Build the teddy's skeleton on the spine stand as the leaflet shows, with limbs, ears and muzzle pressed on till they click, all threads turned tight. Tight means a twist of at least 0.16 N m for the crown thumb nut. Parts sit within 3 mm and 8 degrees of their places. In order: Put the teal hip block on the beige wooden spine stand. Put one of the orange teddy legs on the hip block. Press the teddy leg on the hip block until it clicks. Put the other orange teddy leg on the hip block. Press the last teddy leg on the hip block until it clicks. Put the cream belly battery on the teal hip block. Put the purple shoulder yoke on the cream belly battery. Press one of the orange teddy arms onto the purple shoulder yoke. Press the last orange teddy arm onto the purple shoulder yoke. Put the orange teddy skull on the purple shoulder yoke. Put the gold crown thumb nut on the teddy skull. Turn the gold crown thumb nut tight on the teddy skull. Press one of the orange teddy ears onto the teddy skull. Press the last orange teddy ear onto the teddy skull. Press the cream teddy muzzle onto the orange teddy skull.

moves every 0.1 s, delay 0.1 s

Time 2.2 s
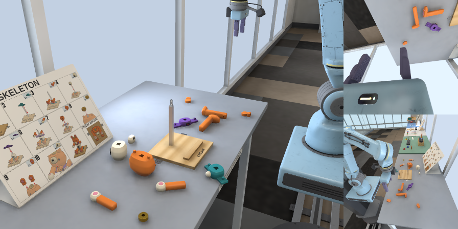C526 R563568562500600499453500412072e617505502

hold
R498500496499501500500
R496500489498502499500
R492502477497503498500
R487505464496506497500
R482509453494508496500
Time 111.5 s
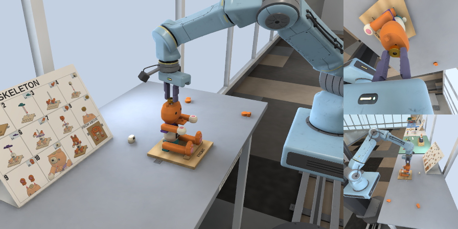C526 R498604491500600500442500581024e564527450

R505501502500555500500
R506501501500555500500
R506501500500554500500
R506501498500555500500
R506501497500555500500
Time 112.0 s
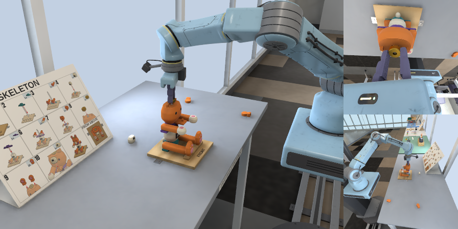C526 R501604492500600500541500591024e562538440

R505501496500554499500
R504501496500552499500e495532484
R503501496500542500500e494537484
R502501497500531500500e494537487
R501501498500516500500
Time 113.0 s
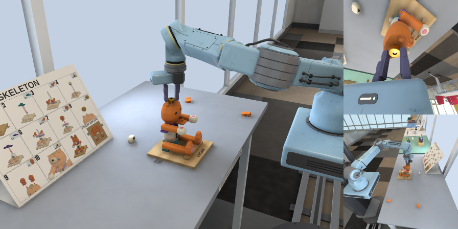C526 R503604490500600500597500524026e559557431

R500501500
hold
R500501501499498500500
R500500502499489500500e498504501
R501499504500477500500
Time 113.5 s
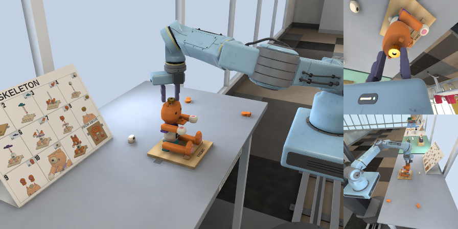C526 R503604490500600499595500531033e559557431

R499499505500463500500
R497499506500452500500
R495500505500448500500
R494500503500447500500
R494499502500448501500
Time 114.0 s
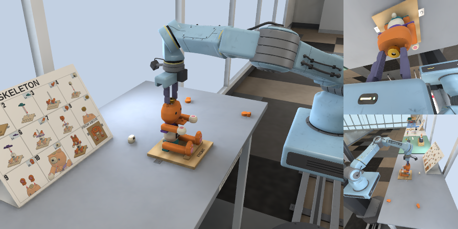C526 R501604492501600500538500592033e560544437

R494499501500448501500
R494500499500447500500
R493500499500447500500
R493499497500446500500
R495499496500447500500
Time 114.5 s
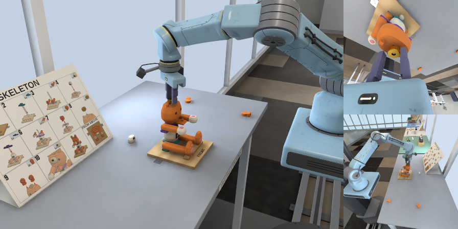C526 R497604492500600500442500581033e562531447

R495500494500447500500e503484516
R496500494500447500500e503485515
R498500493500447500500e504484516
R500499493500446500500e505484517
R501500493500447500500
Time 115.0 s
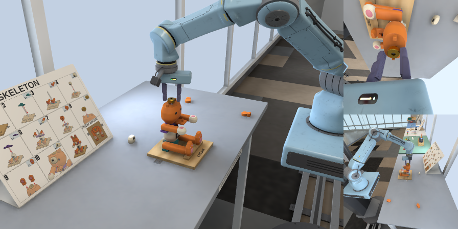C526 R496604488500600500400500493033e565522456

R502500493500447500500
R504500495500446500500
R505500495500446500500
R506499496500446500500
R506499497501447500500e505489515
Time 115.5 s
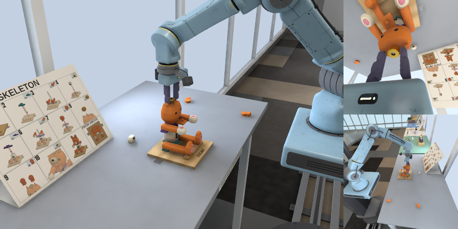C526 R498604485500600499454500411033e568514467

R507500498500447500500e505490514
R507501499500446500500
R507500502500446500500
R507499503500447500500
R506500503500446500500
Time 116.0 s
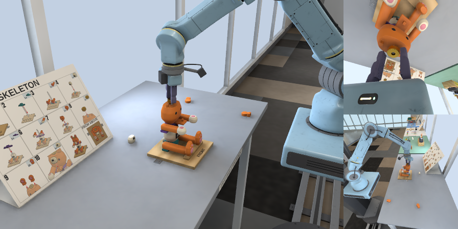C526 R502604485501600500551499414033e570509477

R505500505500446500500
R504500506500446500500
R503500507500447500500e502497519
R501500507500446500500e501498518
R499500507499445500500e500500520
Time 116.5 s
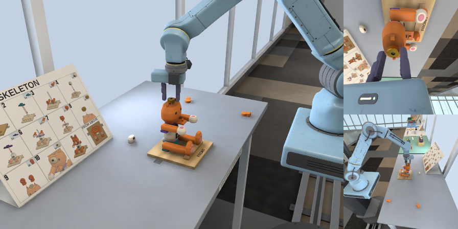C526 R504604488501600500600499499033e571507488

R498500507499446500500
R497500507500447500500
R496500506500447500500
R495500505500448500500
R496500503500457500500
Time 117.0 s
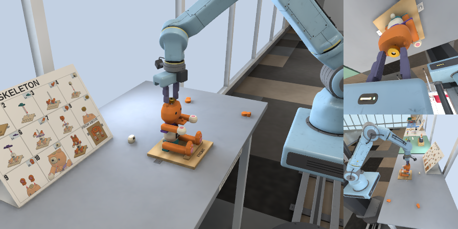C526 R502604492501600500554500584033e570508499

R496500501500468500500e497505521
R497501500499482500500e497505519
R498501499499494500482
Re499502504
hold
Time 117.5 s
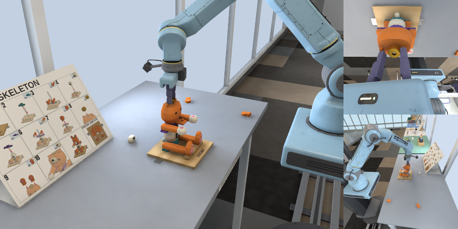C526 R501604492500600499525500597025e569510506

R500500499500501500500
hold
hold
R500500500
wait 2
R501500499500511500500
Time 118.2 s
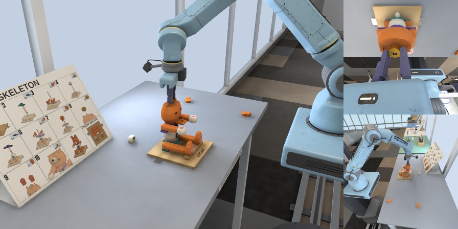C526 R501604491500600499526500597024e569510506

R503500499500525500500
R504500498500539500500
R504500497500548500500
R504500495500553500500
R503500495500553500500
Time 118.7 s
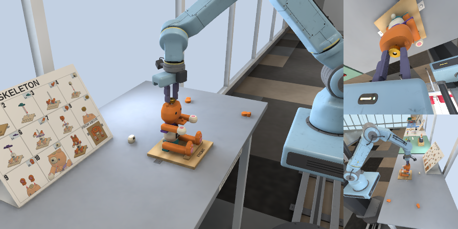C526 R502604490500600500584500554024e570508499

R502500494500554500500
R501500494500553500500
R500500494500554500500e500499477
R499500494500553500500
R498500494500553500500
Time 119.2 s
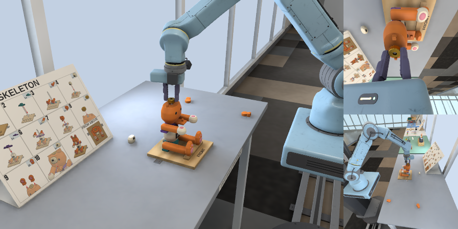C526 R502604487500600500590500456024e571507488

R497500495500553500500
R496500496500553500500
R495500496500554500500
R495500497500554500500
R494500499500554500500e496508478
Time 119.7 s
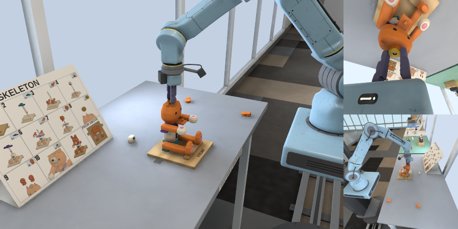C526 R500604486500600500510500400024e569510478

R495500500500553500500e496509478
R495500501500553500500e496509481
R495500502500553500500e496509482
R496500503500554500500e495510482
R497500504500554500500e496510482
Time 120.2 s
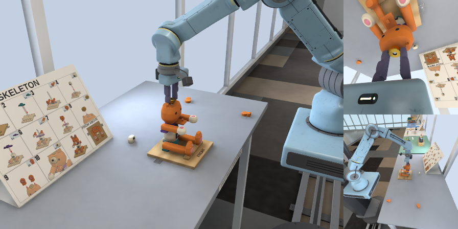C526 R497604487500600500421500439024e567514467

R498500504500553500500e496511483
R499500505500553500500e496511483
R500500505500554500500e496512482
R501500505500554500500e496513481
R502500505500554500500e497514481
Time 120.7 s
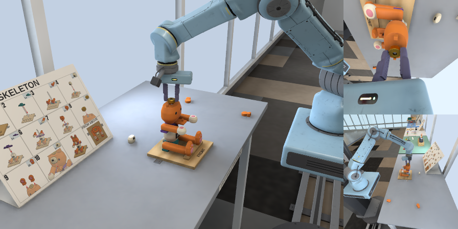C526 R497604490501600500406500535024e565521458

R503500504500554500500e497514481
R504500503500554500500e498515481
R505500503500554500500e498517480
R505500502500553500500
R506500501500554500500
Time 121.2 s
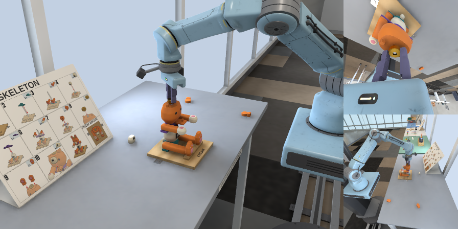C526 R499604492500600500480500598024e563530447

R506500499500554500500
R506500498500554500500
R505500497500554500500
R505500496500553500500
R504500496500552500500e497530481
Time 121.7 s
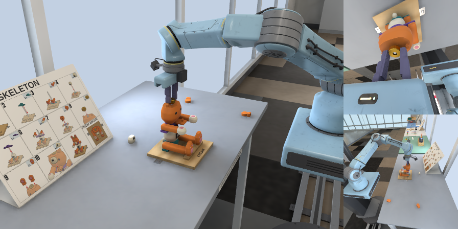C526 R502604491500600500573500568024e562542437

R503500496500542500500e495535483
R502500496501530500500e494535487
R501500498501516500500e496522493
R501500499500505500500
hold
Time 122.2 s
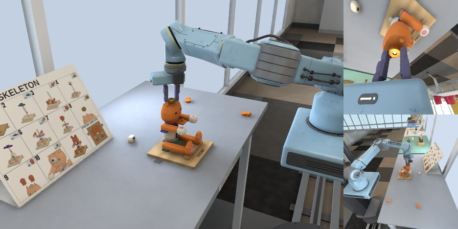C526 R502604490500600500597500526024e560555431

hold
R500500499500499500510
R500500499500499500509
hold
hold
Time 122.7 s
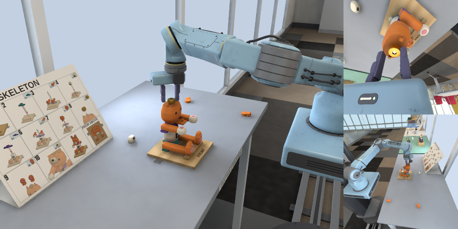C526 R503604489500600500597500526033e560555431

R500501501500494500500e499501501
R501500503500483500500e498501502
R500499505500469499500
R498499507500456500500
R496500506500449500500
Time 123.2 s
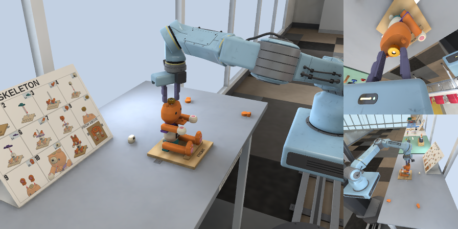C526 R502604491500600500577500564033e560550433

R495500504500448500500
R494500503500448500500
R493499502500447500500
R493499500500447500500
R493500499500446500500
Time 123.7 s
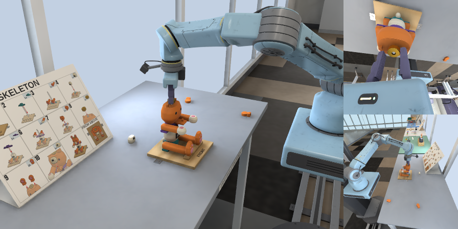C526 R499604492500600500487500599033e562536443

R494500498500447500500
R494500496500447500500
R495499494500446500500
R496499494500446500500
R497500494500446500500e503486517
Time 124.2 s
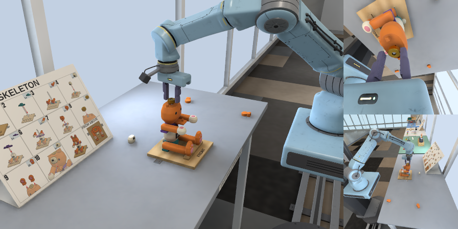C526 R496604490500600500409500541033e564524453

R499500493500446500500e503487515
R500500493500445500500
R502499493500446500500
R503500494500446500500
R504500494500447500500
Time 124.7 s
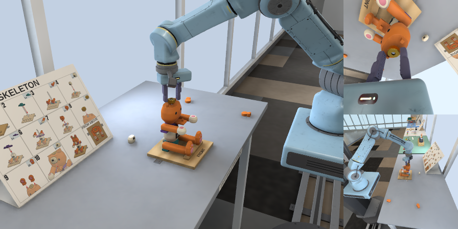C526 R497604486500600499417500444033e566517463

R506500496500446500500
R506500497500447500500e505490515
R507500498501446500500
R507500499501446500500
R507499501500447500500
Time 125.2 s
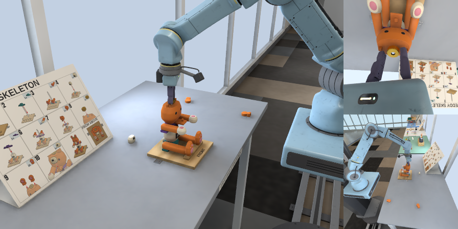C526 R500604485500600500505500400033e569511472

R507499502500447500500
R507500503500447500500
R505500504500446500500
R504500506500447500500e502496518
R503500506500447500500e502497518
